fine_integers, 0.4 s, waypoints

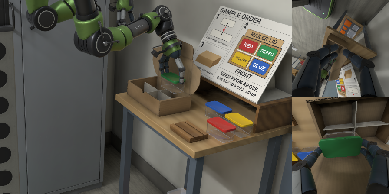R 551 -154 131, 17 0 -98, -1 100 0, 97, tips 0 -56 146, 12 58 147, -12 58 147. L 520 165 238, -3 -42 -91, 92 35 -19, 10, tips 0 14 145, 12 -13 146, -12 -13 146. Base. Camera -434 -1483 706, 50 78 -38, 85 -52 7
55143,-15353,13066,-173,29661,-50,9660,0,-5584,14553,1151,5785,14657,-1152,5788,14657,52040,16488,23753,15858,24002,-5537,1043,0,1429,14536,1152,-1329,14648,-1151,-1318,14640,0,0,0

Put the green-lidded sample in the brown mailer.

55836,-15627,9817,-279,29662,-1180,8185,0,-4478,14608,1151,4699,14759,-1152,4701,14759,52036,16472,23760,15868,24001,-5525,1043,0,1406,14532,1152,-1339,14644,-1152,-1310,14656,0,4,2
